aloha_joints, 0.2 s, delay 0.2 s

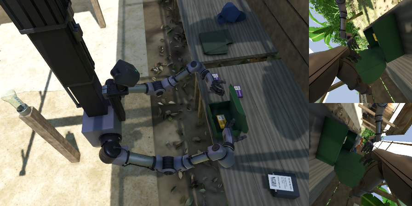R joints 55 9 71 75 -74 -132, 766 -150 175, 90 39 -18, -39 92 3, 88, tips 15 -5 124, 25 98 126, 5 98 125, -15 98 122, -39 97 106. L joints 58 12 65 79 -76 -136, 772 171 174, 89 -42 -18, 42 91 -3, 88, tips 15 5 124, 25 -99 126, 5 -98 125, -15 -98 121, -38 -96 106. Torso joints 261. Base. Camera 343 -723 1346, -3 59 -81, 99 -10 -11
[1.004, 0.202, 1.135, 1.381, -1.325, -2.372, 0.92, 0.015, 0.005, 0.124, 0.025, -0.099, 0.126, 0.005, -0.098, 0.125, -0.015, -0.098, 0.121, -0.038, -0.096, 0.106, 0.953, 0.158, 1.241, 1.313, -1.291, -2.300, 0.92, 0.015, -0.005, 0.124, 0.025, 0.098, 0.126, 0.005, 0.098, 0.125, -0.015, 0.098, 0.122, -0.039, 0.097, 0.106, 0.261, 0.000, 0.000, 0.000]

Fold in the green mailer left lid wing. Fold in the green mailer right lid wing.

[1.002, 0.200, 1.138, 1.369, -1.334, -2.397, 0.92, 0.015, 0.005, 0.124, 0.025, -0.098, 0.126, 0.005, -0.098, 0.125, -0.015, -0.098, 0.121, -0.039, -0.096, 0.106, 0.949, 0.153, 1.247, 1.290, -1.298, -2.320, 0.92, 0.015, -0.005, 0.124, 0.025, 0.098, 0.126, 0.005, 0.099, 0.125, -0.015, 0.098, 0.122, -0.038, 0.096, 0.106, 0.261, 0.000, 0.000, 0.000]
